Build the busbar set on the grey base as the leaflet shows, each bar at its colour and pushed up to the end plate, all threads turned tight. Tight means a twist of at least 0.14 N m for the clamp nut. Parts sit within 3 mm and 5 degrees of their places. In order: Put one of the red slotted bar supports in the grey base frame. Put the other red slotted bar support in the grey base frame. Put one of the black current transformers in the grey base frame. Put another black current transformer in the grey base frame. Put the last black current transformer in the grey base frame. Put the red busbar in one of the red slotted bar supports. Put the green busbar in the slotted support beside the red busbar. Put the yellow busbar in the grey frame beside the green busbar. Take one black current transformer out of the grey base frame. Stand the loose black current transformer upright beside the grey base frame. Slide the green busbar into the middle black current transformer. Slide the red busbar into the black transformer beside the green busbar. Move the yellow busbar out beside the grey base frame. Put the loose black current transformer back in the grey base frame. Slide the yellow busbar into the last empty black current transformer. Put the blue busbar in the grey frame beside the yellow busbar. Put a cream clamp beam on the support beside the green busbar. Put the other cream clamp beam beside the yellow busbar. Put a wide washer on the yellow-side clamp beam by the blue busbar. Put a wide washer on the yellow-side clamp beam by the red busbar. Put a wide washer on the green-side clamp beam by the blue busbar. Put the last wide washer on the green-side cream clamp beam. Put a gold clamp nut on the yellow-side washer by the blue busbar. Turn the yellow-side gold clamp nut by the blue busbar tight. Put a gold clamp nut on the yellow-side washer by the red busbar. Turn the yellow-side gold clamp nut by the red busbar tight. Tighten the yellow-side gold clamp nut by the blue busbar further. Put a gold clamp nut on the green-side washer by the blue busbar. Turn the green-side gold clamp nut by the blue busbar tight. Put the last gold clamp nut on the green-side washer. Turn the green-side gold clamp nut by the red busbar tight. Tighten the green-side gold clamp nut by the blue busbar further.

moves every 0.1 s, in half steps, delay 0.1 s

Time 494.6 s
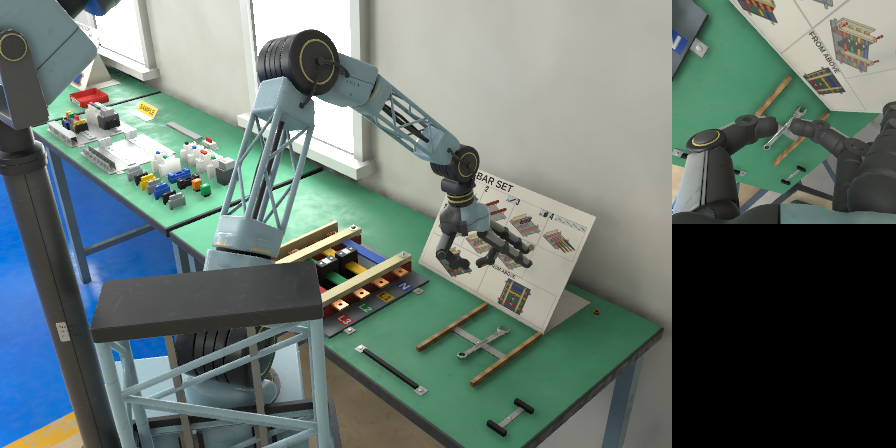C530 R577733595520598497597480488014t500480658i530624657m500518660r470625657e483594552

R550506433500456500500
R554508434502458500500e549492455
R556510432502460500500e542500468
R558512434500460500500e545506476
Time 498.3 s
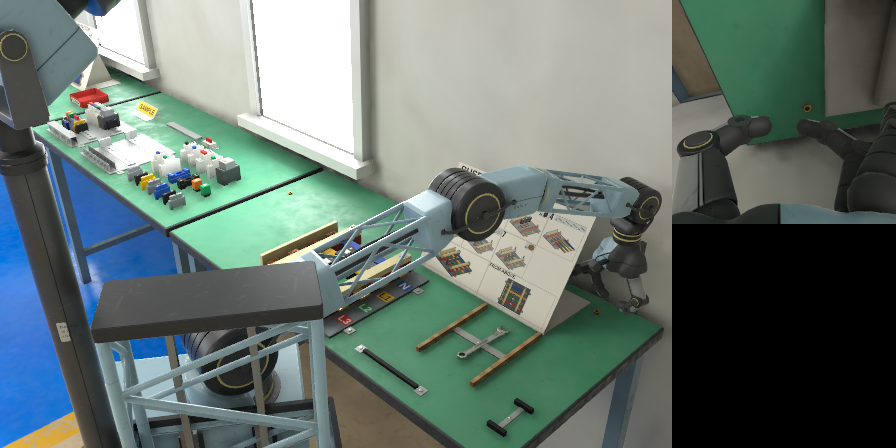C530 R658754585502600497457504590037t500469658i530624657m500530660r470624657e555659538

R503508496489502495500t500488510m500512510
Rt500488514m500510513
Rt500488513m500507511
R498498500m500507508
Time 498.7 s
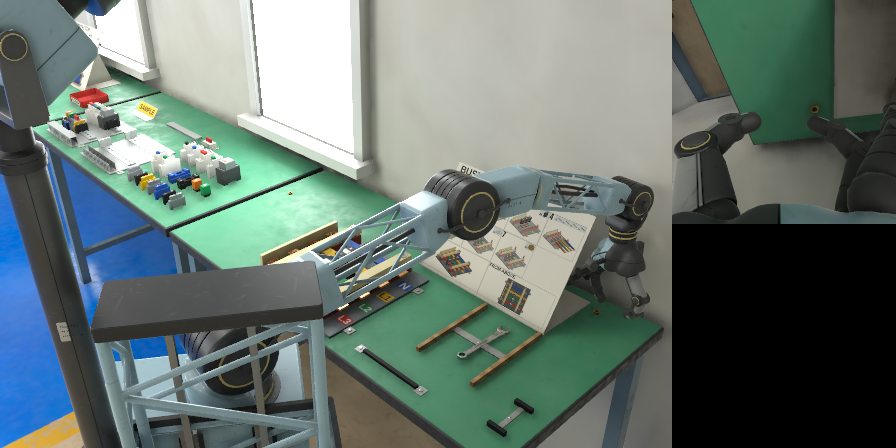C530 R658755585504600492458509590066t500454672i530624657m500544674r470624657e555660540

hold
Rt500499501
hold
hold
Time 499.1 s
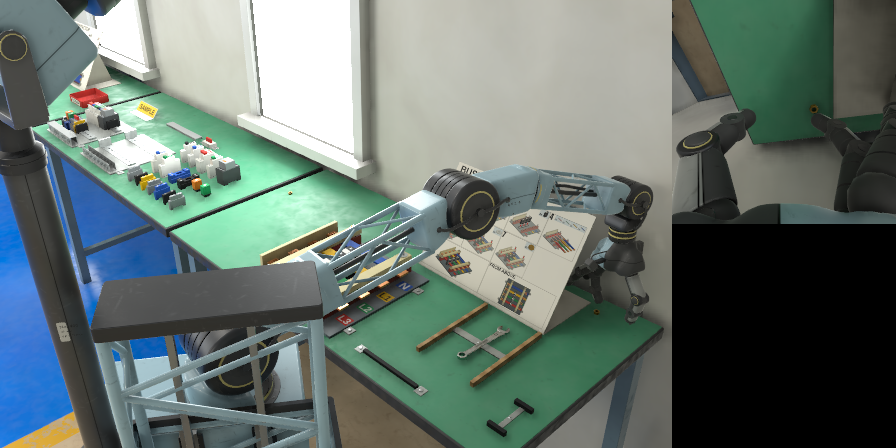C530 R658755585504600492458509590076t500449676i530624657m500548678r470624657e554660540

hold
hold
R500510502
R501522506
R501526506
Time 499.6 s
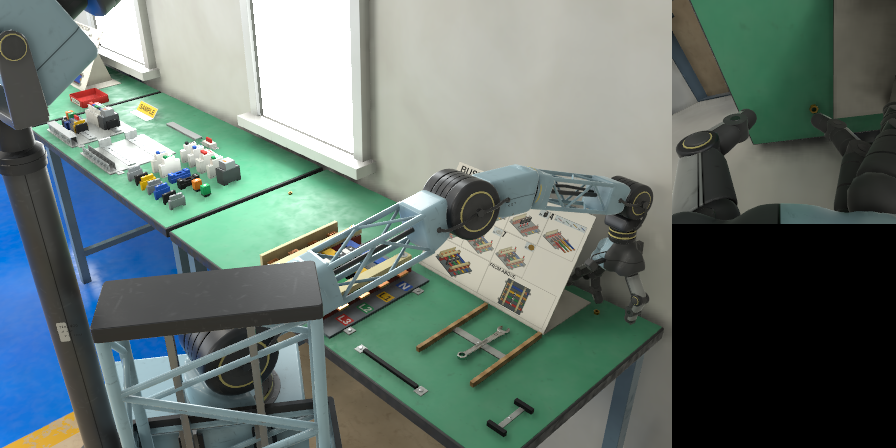C530 R658756585504600492458509590075t500450676i530624657m500548678r470624657e555662540

R500520502
R500516498
R500512498
R497506494
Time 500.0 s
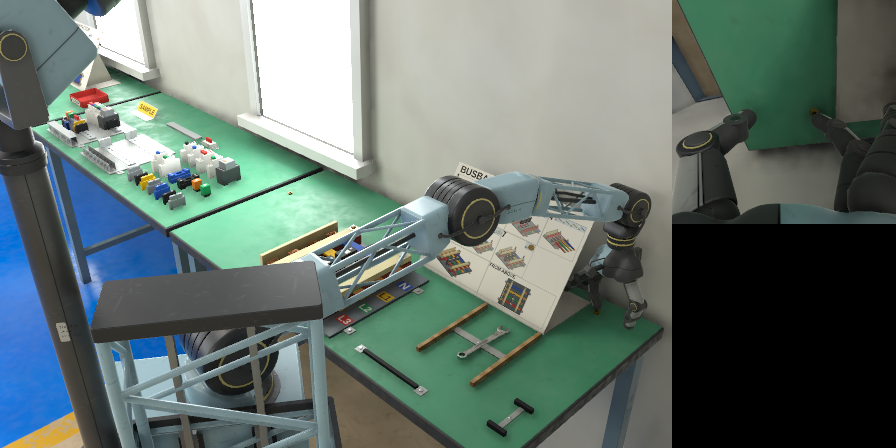C530 R658760585504600492458509590075t500450676i530624657m500548678r470624657e555664540

R496504486
R496502482
R495502480m500500501
R495502480
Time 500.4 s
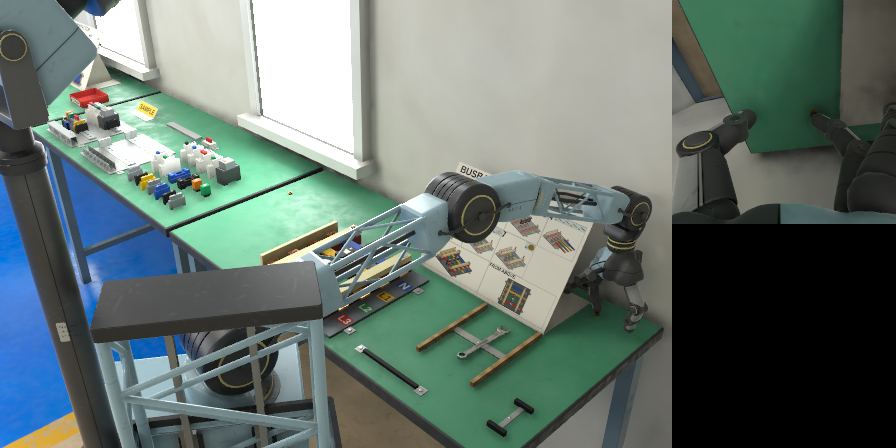C530 R658761583504600493458508590075t500450676i530624657m500548678r470624657e555660539

R495502478m500500501
R493504479
R493504481
R495504480
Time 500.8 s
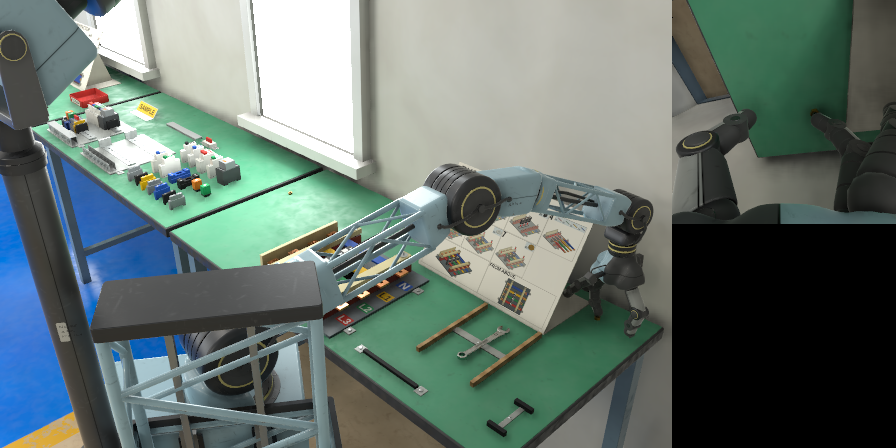C530 R657761579504600493458508590075t500450676i530624657m500548678r470624657e554656538

R495504478
R495504478
R495504478
R495504478e490484501
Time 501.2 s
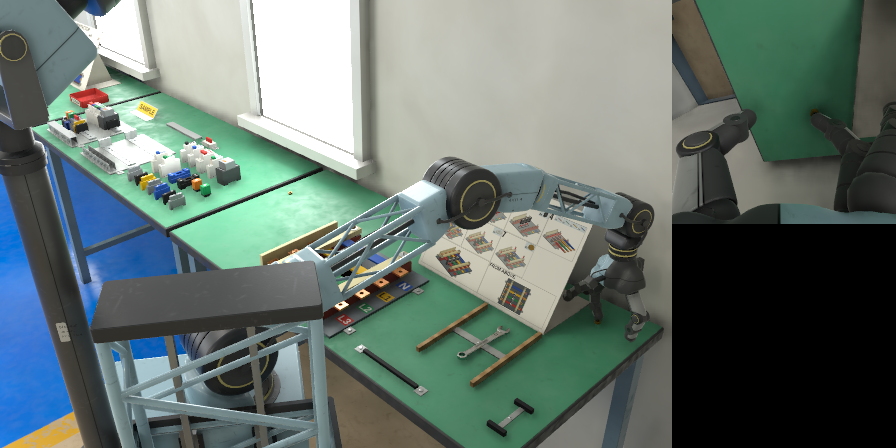C530 R656761575504600493458508590075t500450676i530624657m500548678r470624657e554652536

R495504478
R495504480
R495504476
R495504476
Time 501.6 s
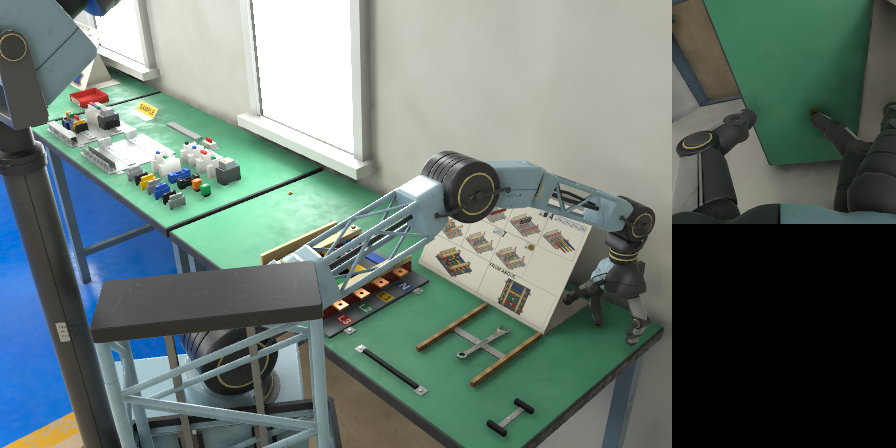C530 R655761571504600493458508590075t500450676i530624657m500548678r470624657e553648536

R495504480
R498504486
hold
hold
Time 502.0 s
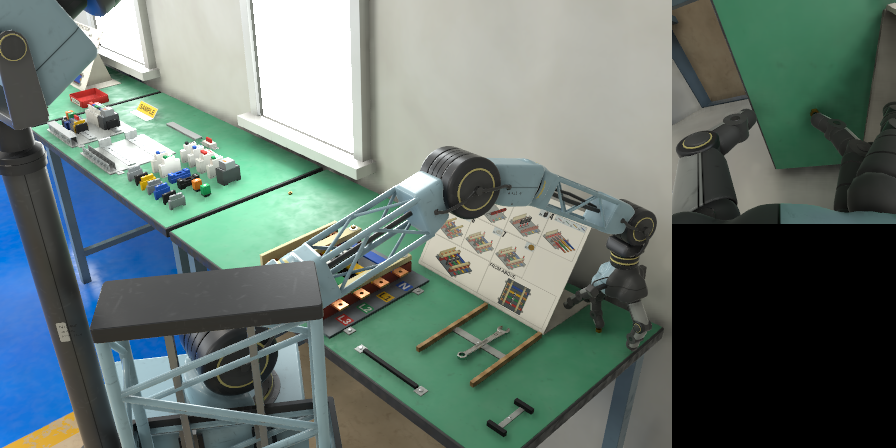C530 R654761567504600493458508590075t500450676i530624657m500548678r470624657e553646534

hold
R498486502500506498500t500503497m500497497
R497472504502514498500t500507492m500493492
R495472511508530499500t500510487m500490487
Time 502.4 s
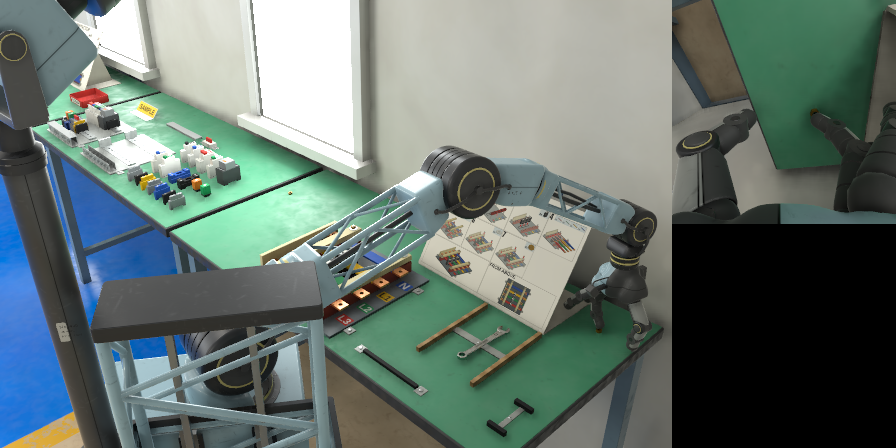C530 R654759568504600493461508592071t500452674i530624657m500546676r470624657e552643534

R492488515514546500500t500511485m500490486
R490498517518558500500t500511489m500491490
R487498522520562497500m500491495
R487496522520562497500m500490498
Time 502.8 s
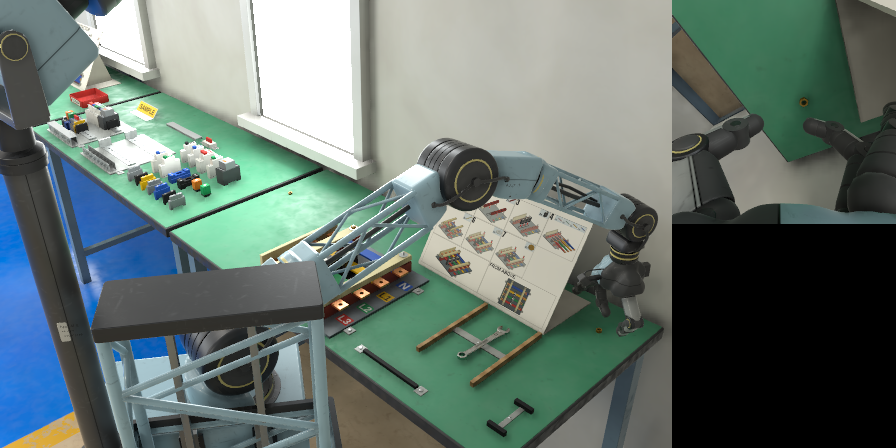C530 R653757571504600501490499599046t500464660i530624657m500534662r470624657e551640533

R489498522518562500500t500502499m500490499
R488498520518560500500t500503501m500489500
R488500518516552500500t500505502m500495500
R490506513512538498500t500508501m500496500
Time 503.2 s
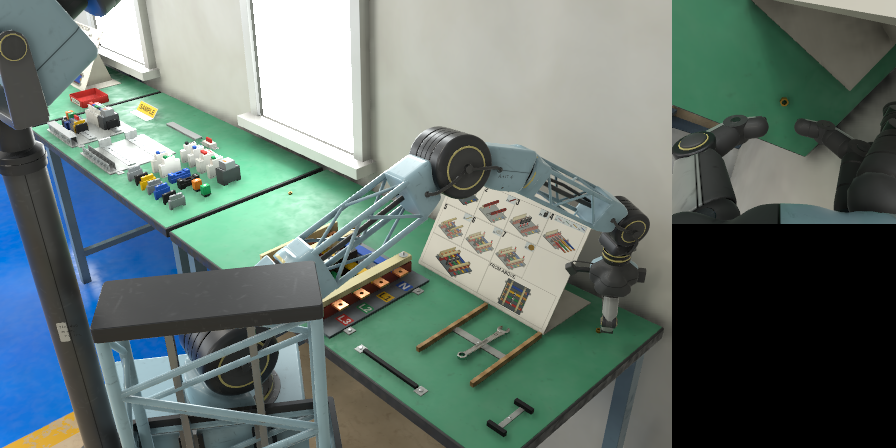C530 R650756576508599513536485592029t500469657i530624657m500522660r470624657e547635534

R495516509508524499500t500510500
R499514504t500502498i500499502m500494497r500499501
R500504500502502500500t500499500i500501500m500499500r500500499
R498500498t500501500
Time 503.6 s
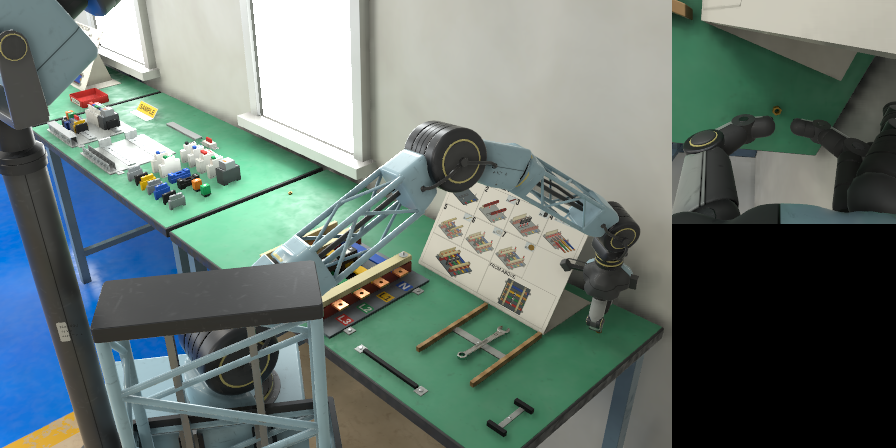C530 R649758578512598517553479582016t500477657i530624657m500516659r470624657e546633535

Rt500501501m500501501r500501499
R500500500t500506497i500497502m500492496r500498503
Rt500502500i500501499m500501500r500501500
Rt500502500i500502498m500499500r500499500
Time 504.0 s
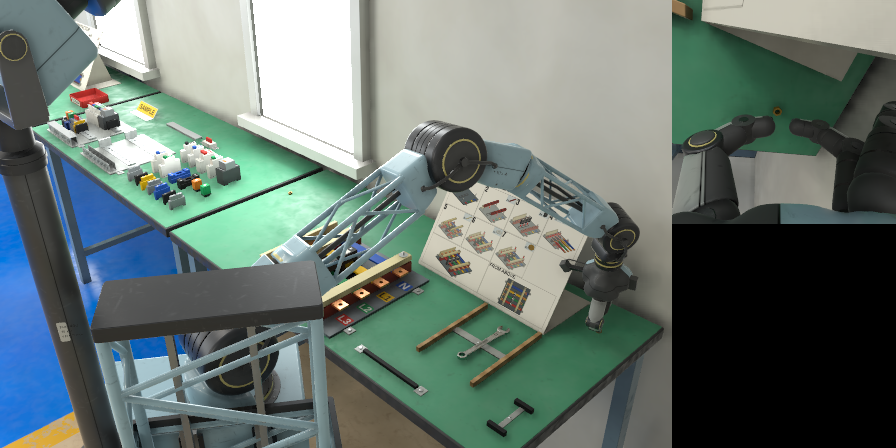C530 R649758578512598517553479582011t500479657i530621660m500513658r470624657e546633535

Rt500501501i500503497m500504502r500501499
Ri500504496r500502498
Ri500505496r500504496
R500502500
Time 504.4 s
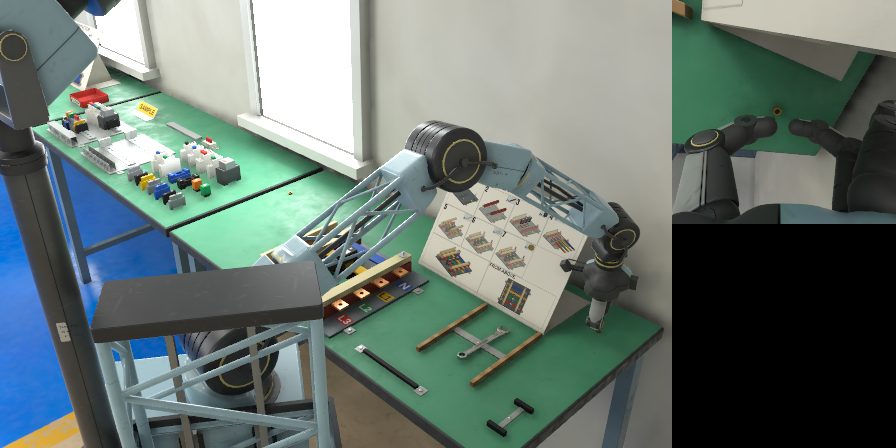C530 R649758578512598517553479582013t500479658i530621661m500516659r470622659e546633535

R498516498i500503497
R497530494500498500500r500503497
R497536494r500503497
R498532498
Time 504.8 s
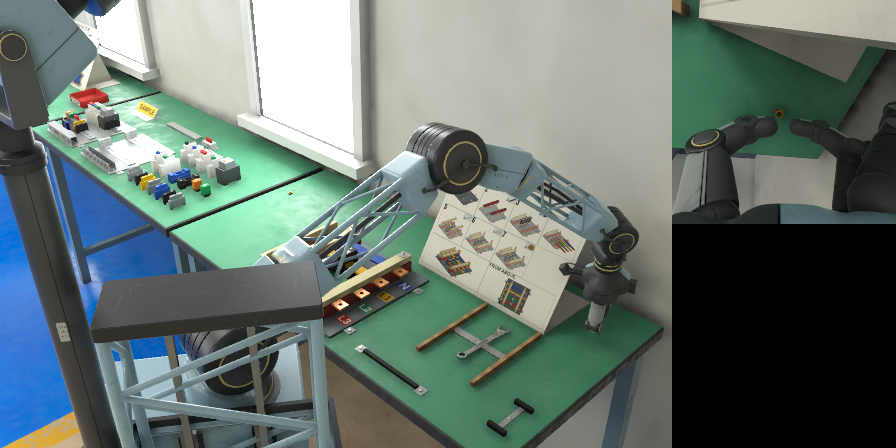C530 R649762577512598517553479582013t500480658i530625657m500517660r470621660e547634535

R498524502
R500516502500500500500r500503497
R500508500
hold
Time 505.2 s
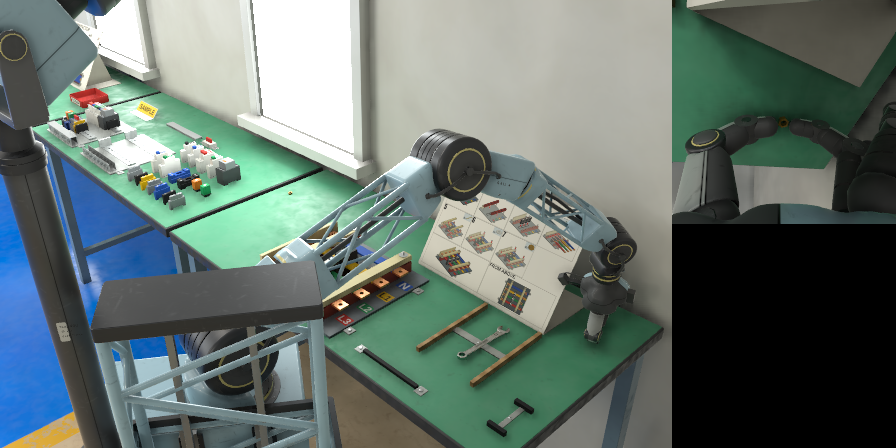C530 R649767577511598517553479582013t500480657i530625657m500517660r470620661e548637535

Rr500503497
Rt500500501
Rt500501501m500499501r500505495
R500502500t500505501m500496501
R500500500m500495500
Rt500504500m500495499
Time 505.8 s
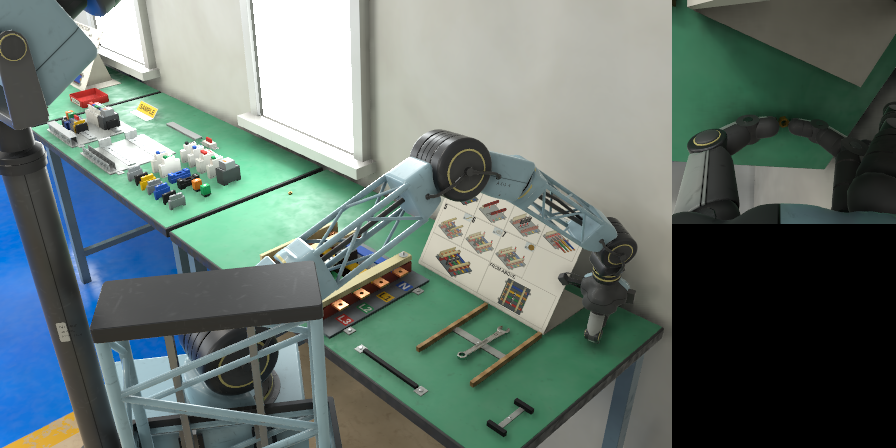C530 R649767577511598517553480582008t500483658i530625657m500515661r470619662e548637535

Rt500499500m500499500
Rt500501499i500498502m500496498r500505496
Rt500502498i500493506m500495497r500501500
Ri500493506r500496503
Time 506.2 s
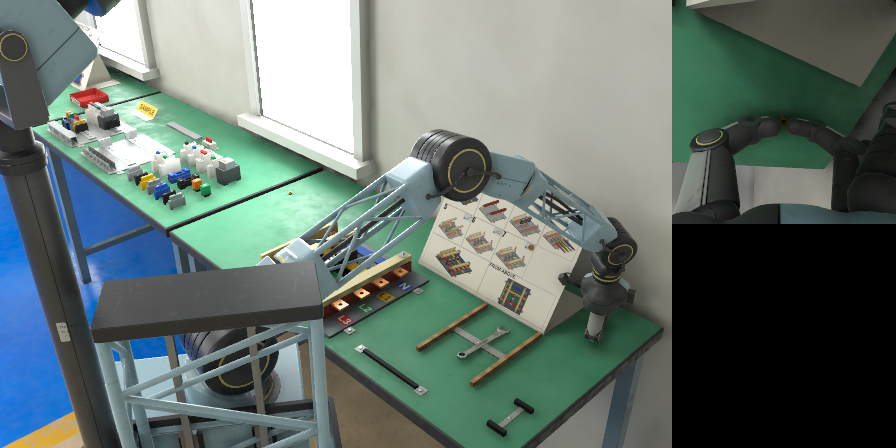C530 R649767577511598517553479582006t500484658i530622659m500513660r470621661e548637535

R500494500i500492506m500495497r500493505
R500486500t500503499i500492506r500492506
R500472498i500492506r500492505
R498462496i500492505r500492505
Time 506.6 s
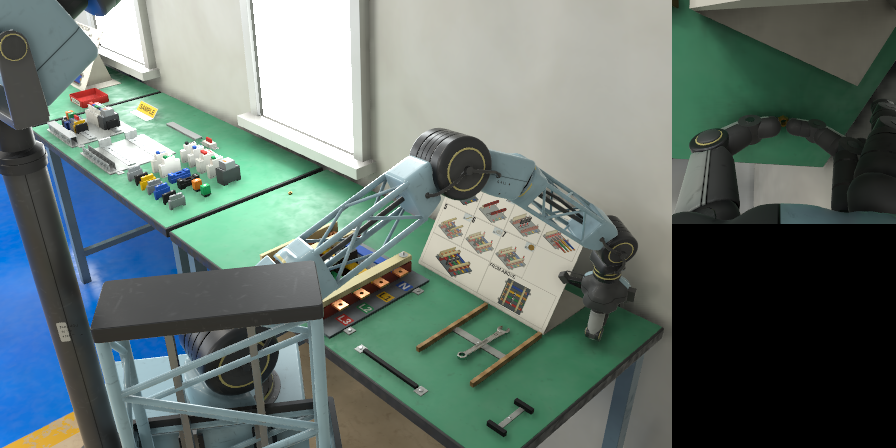C530 R649764577511598517553479582006t500484658i530613667m500513660r470611667e548636534

R494454489500504500500i500492505r500493504
R489452477500506500500i500493504r500493504
R480448456500512500500i500493504r500493504
R472442437500516500500e463430481
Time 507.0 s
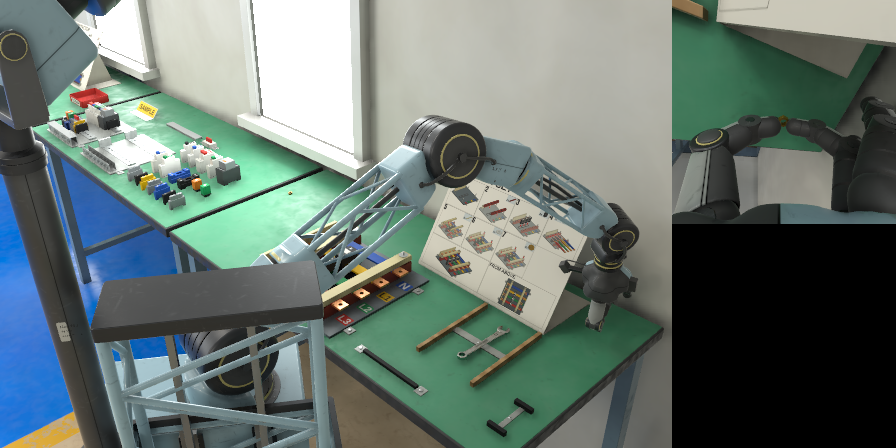C530 R647756574512598517555479581006t500484658i530605671m500513660r470604672e545629533

R462434428500516502500
R454434427498512502500
R443438433
R429444447498494500500
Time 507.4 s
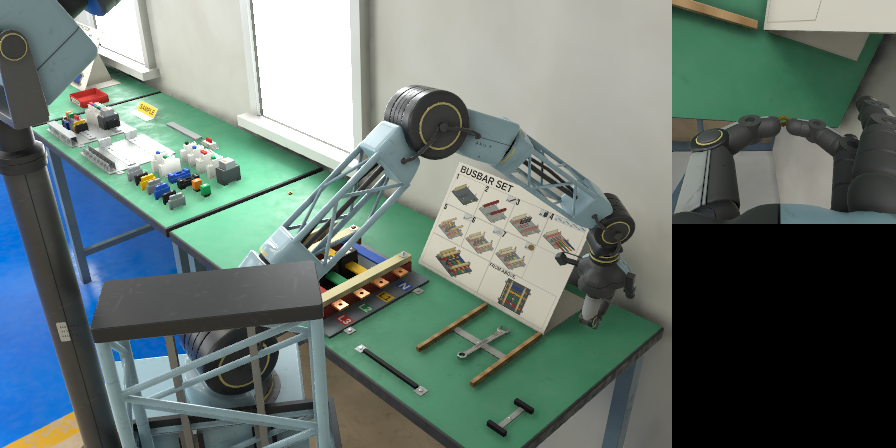C530 R638742558514598516563479574006t500484658i530601674m500513660r470600674e536613527

R411452467500480502500
R402464489500466502500
R399478511498454502500
R399490531498444502500
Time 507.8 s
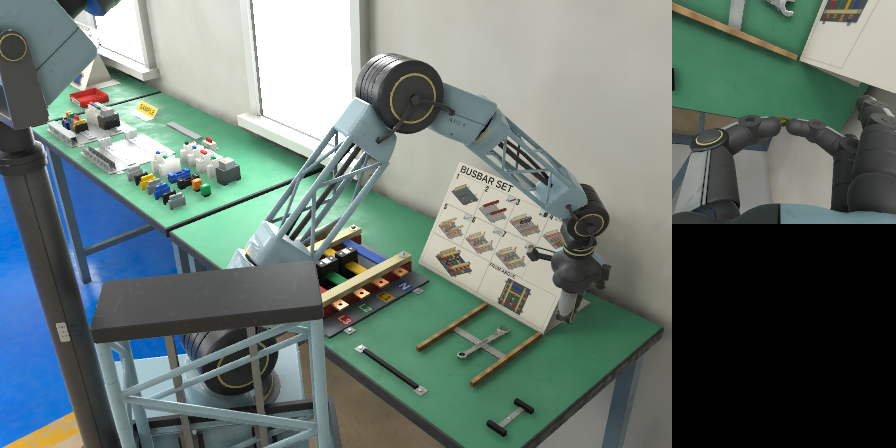C530 R616733554511598519545478587006t500484658i530601674m500513660r470600674e521594517

R403498547498438502500
R408502554498434502500
R412504564500432502500
R416506567500430502500
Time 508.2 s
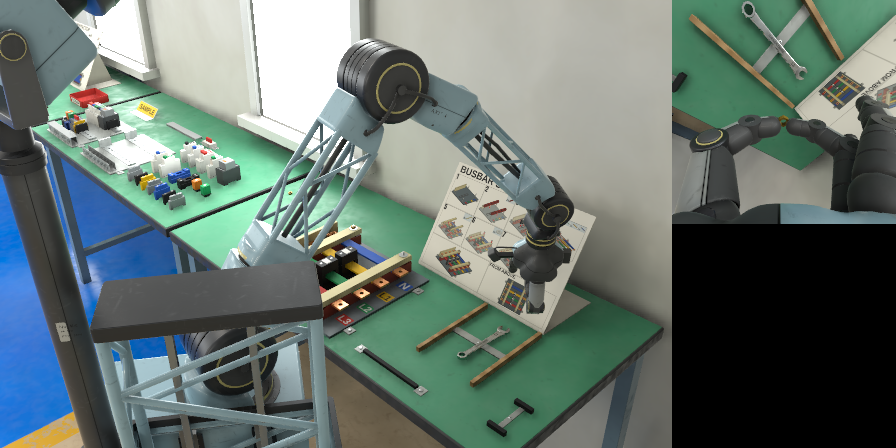C530 R596733565501598521500479598006t500484658i530601674m500513660r470600674e516590514

R420506571500430502500
R423506577500432502500
R425506578500432502500
R430504580500432500500
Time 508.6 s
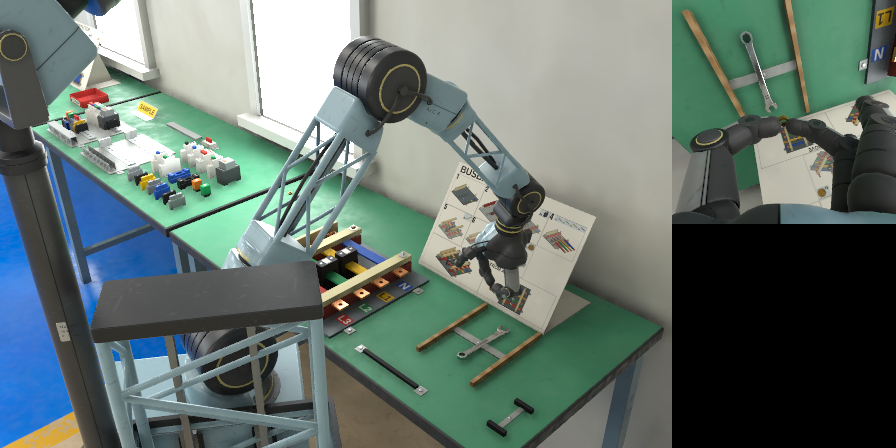C530 R580734581490598518451480585005t500484658i530601674m500513660r470600674e516591517

R432504581502434500500e501516536
R432504585502436502500
R433504587500438502500
R437504589500440502500
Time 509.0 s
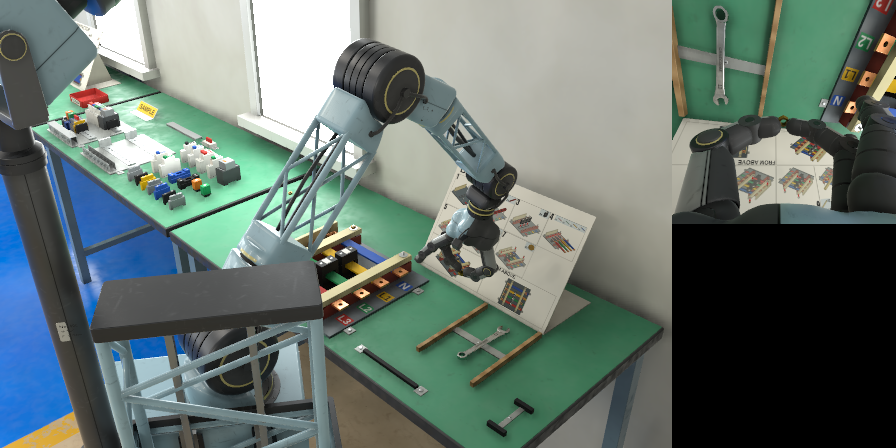C530 R567735597484598512420480557005t500484658i530601674m500513660r470600674e516593523

R439506591500444500500
R439508593502448500500
R439508593502452500500
R443510592500456500500
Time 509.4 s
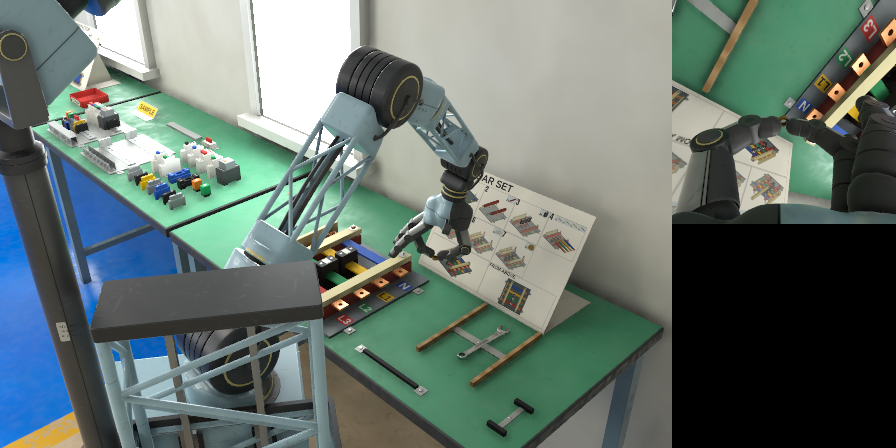C530 R552737619480598504403479515005t500484658i530601674m500513660r470600674e517601537

R446514594500458500500
R448518594502462500500
R452522583502468500500
R461528570502476500500
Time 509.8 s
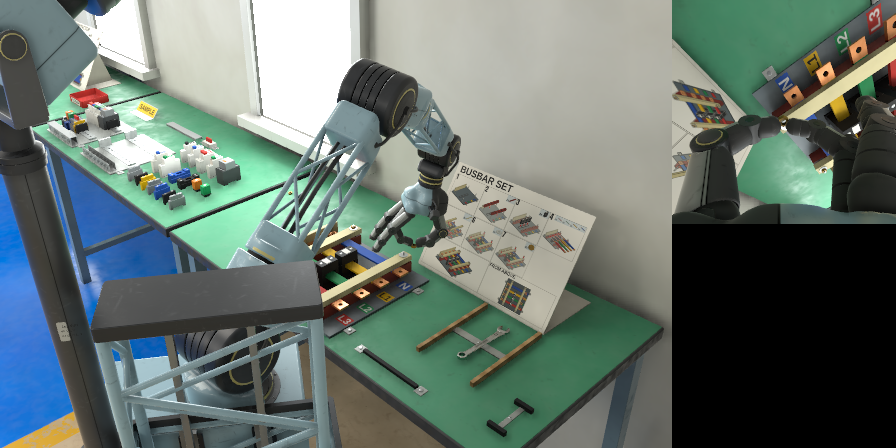C530 R541740638480598498403479487005t500484658i530601674m500513660r470600674e516612550

R475534542502486500500
R490534517500494500500
R500520502
R500508500
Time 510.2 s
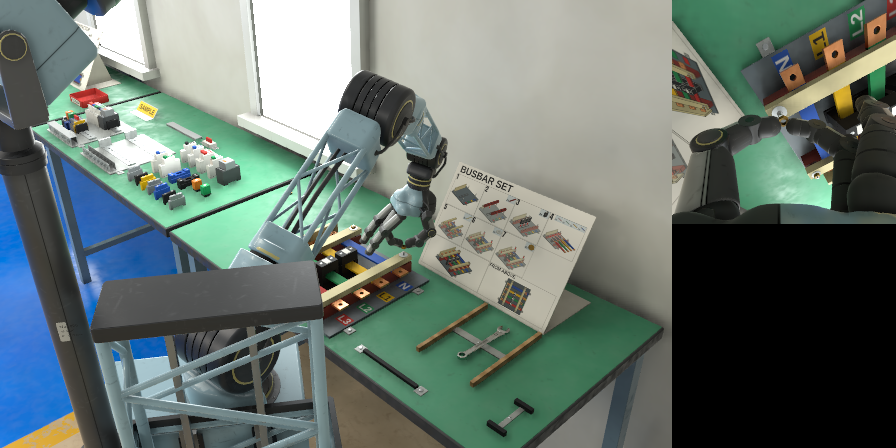C530 R538747644480598496404479480005t500484658i530601674m500513660r470600674e516617555

hold
R500498498502500500500
hold
hold
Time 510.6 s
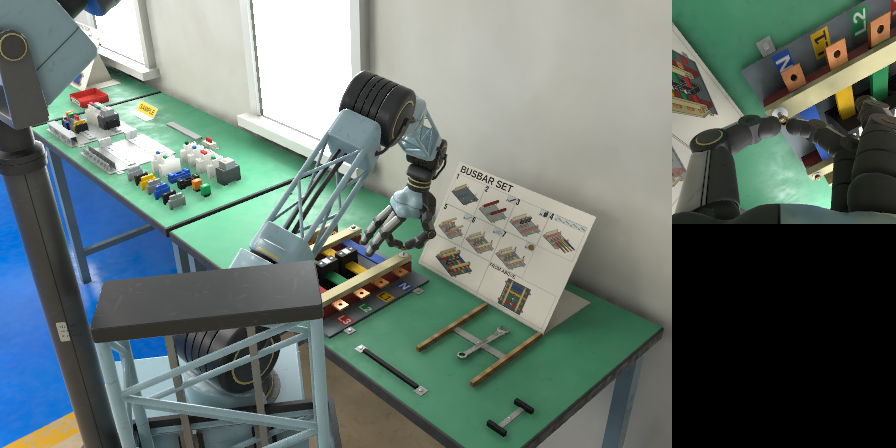C530 R538747644480598497404480480005t500484658i530601674m500513660r470600674e517617555

hold
R500502502
R502504502
R502506500
R500506500
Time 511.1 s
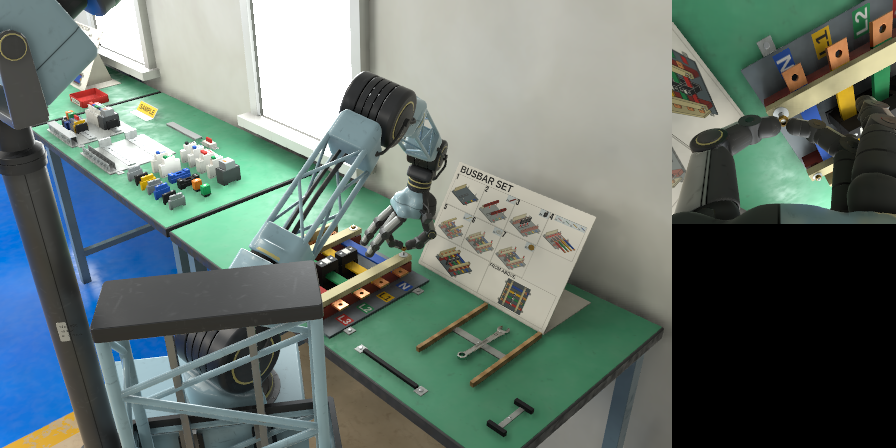C530 R538748644480598497404480480005t500484658i530601674m500513660r470600674e517618556

hold
hold
R500502500
R500504500
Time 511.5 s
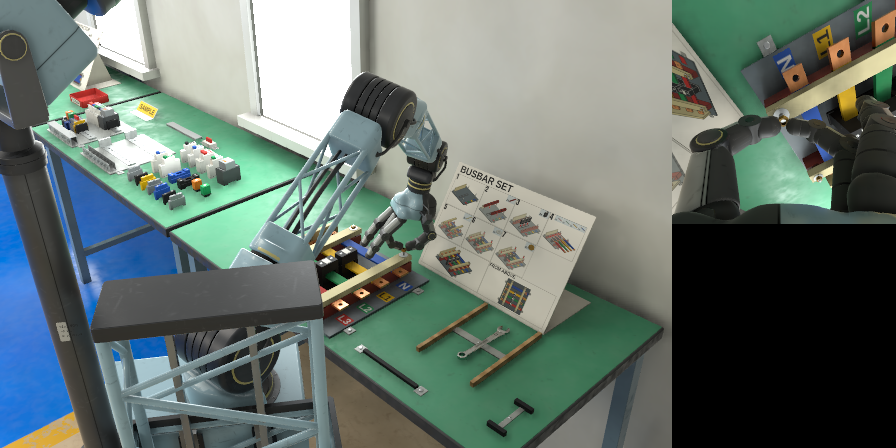C530 R538748644480598497404480480005t500484658i530601674m500513660r470600674e517618556

R500506500
R500506500t500503498i500499500m500496499
R500506500
R500506500
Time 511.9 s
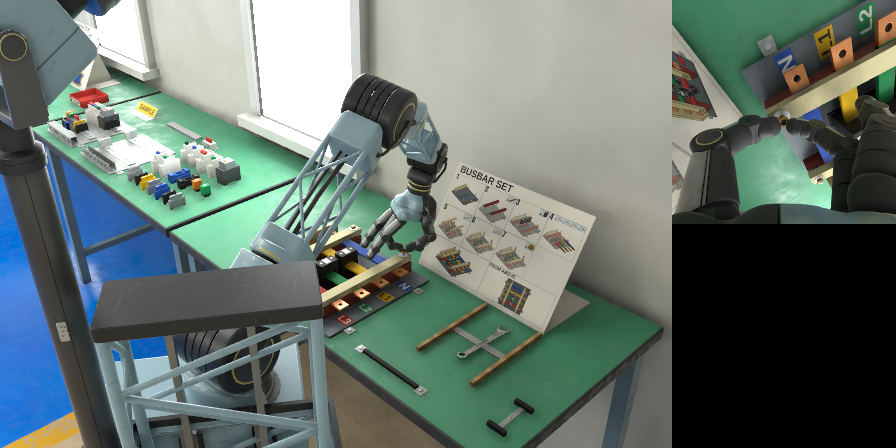C530 R538750644480598497404480480005t500484658i530600674m500513660r470600674e517619556

hold
hold
hold
Rt500503498m500495497
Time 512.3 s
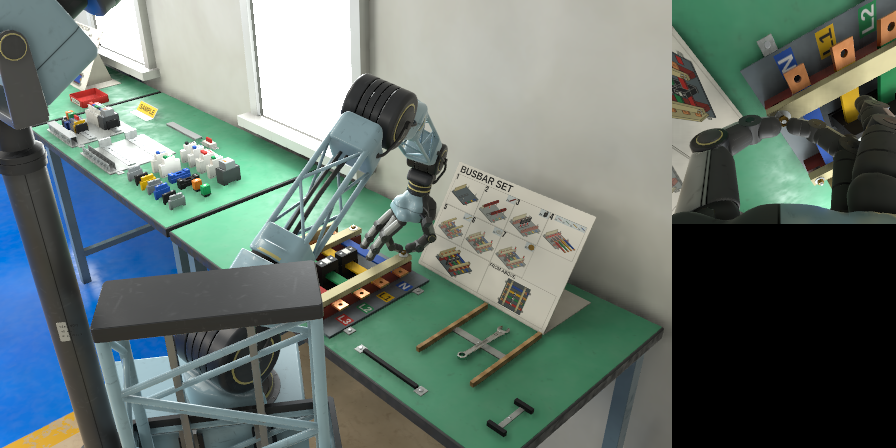C530 R538750644480598497404480480005t500484658i530600674m500513661r470600674e518619556

R500500498498506500500t500504498m500494497
R500502498498544500500i500498501m500493497r500497501
R500502498498584500500i500497502r500496502
R499500496498604500500i500496502m500492496r500496502
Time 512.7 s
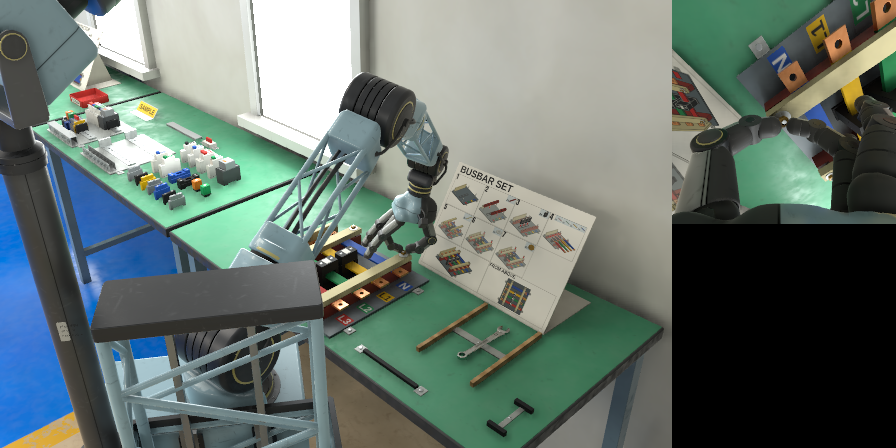C530 R538750644479598502403479511005t500485658i530598674m500513661r470598675e515616556

R499500496500606500500
R499500496500602500500
R499502496500600500500
R499502496500596500500e435468512
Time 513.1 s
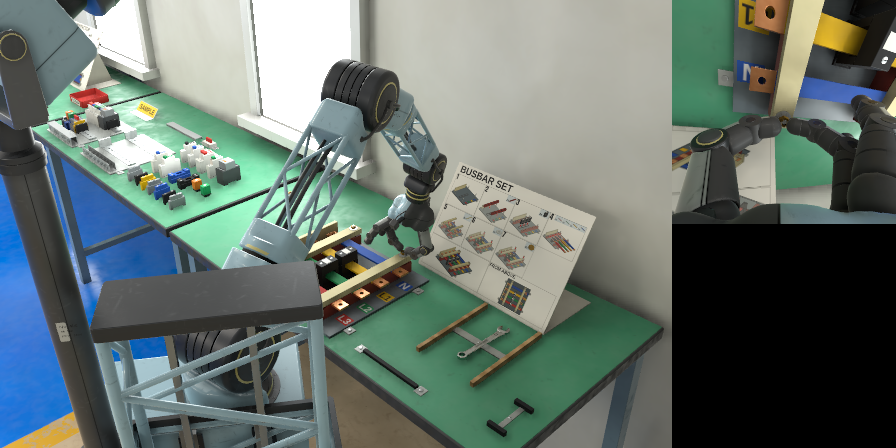C530 R538750644485598514432479570005t500485658i530596676m500513661r470596676e509610555

R498500496500594498500
R498500496500592498500
R498502496498590500500i500499501r500499500
R498502496498586500500
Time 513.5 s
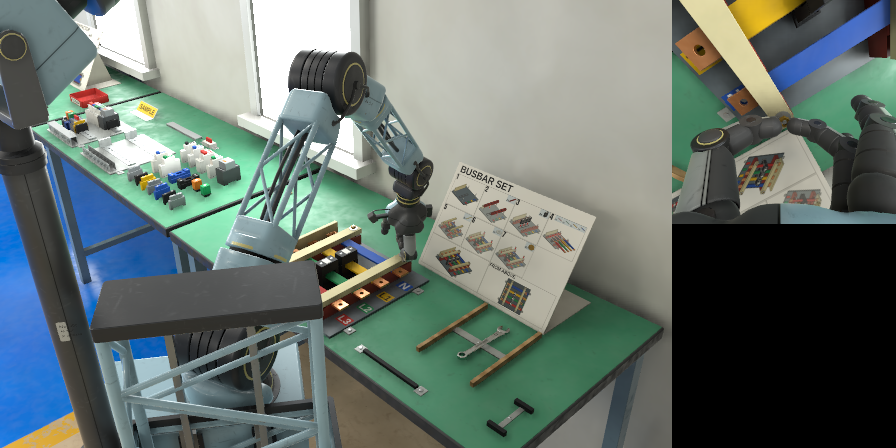C530 R538750644498598521493479597005t500485657i530596676m500514662r470595676e494604558

R498500498498566498500m500491495
R500500498500532498500
hold
hold
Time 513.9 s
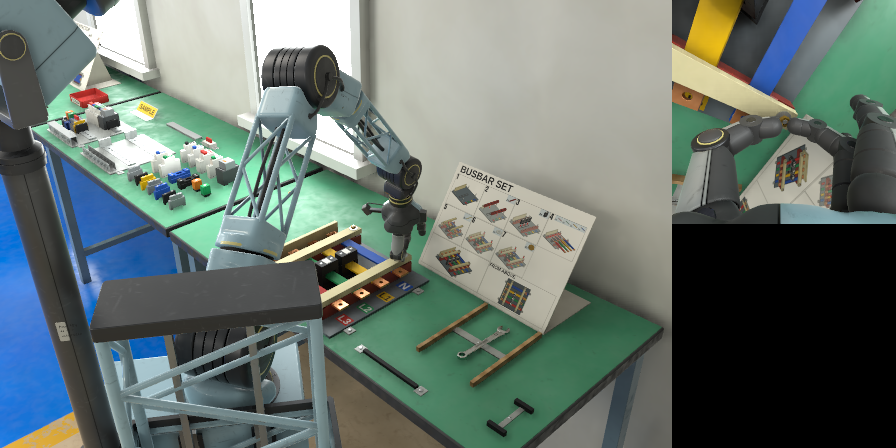C530 R538750644506598521531479593005t500485657i530595677m500514662r470594676e482604563

hold
R500496498t500504498m500488493
R500492498
Rm500487492
hold
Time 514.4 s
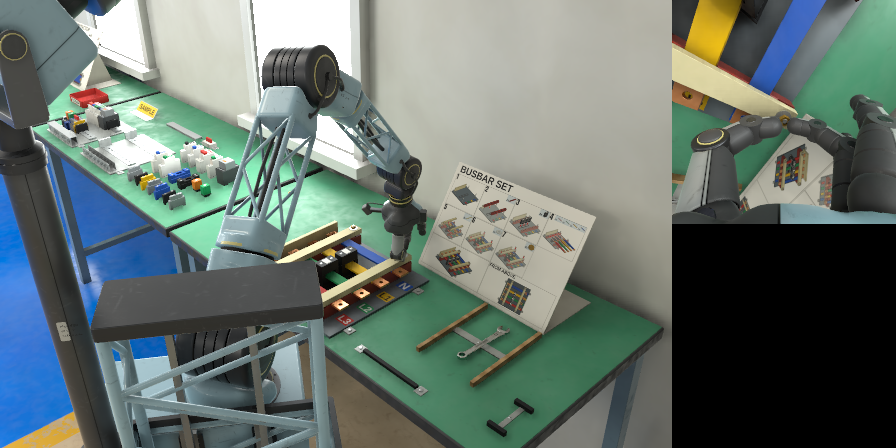C530 R538750644506598520531479593005t500486657i530595677m500514662r470594676e482603563

hold
Rt500505498m500495498
hold
Rm500495498
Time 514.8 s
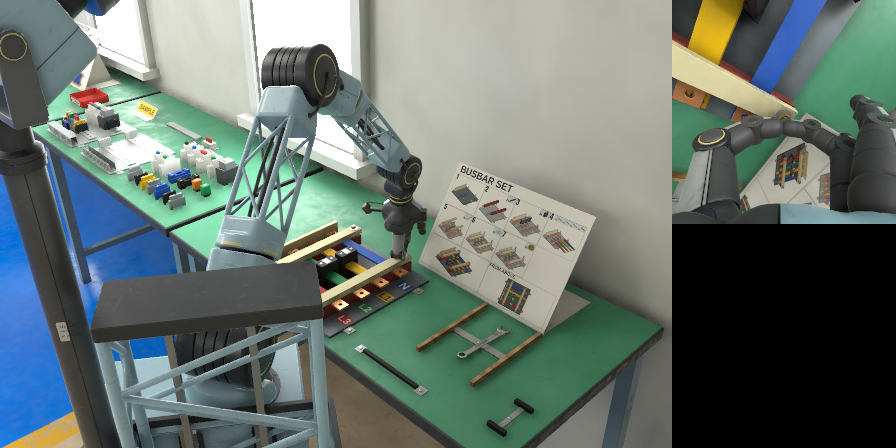C530 R538749644506598520531479593000t500488657i530595677m500507658r470594676e482603563

hold
R500498502500504500500t500501499i500508496m500498499r500508496
R500496502500502500500t500496500i500520488m500505501r500517491
R500498502500470500500t500493501i500520488m500510502r500525485
R502498500500434500500i500516489r500517489
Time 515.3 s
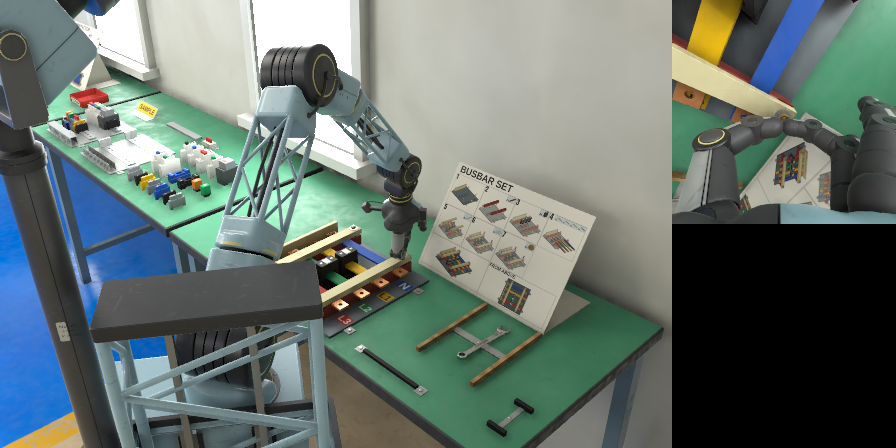C530 R538749644506598520529479593000t500486657i530607670m500509658r470606670e481603563

R504500499500416502500i500514489r500514489
R502500500500410502500
R502502502500408502500i500506495
R502504500500406502500
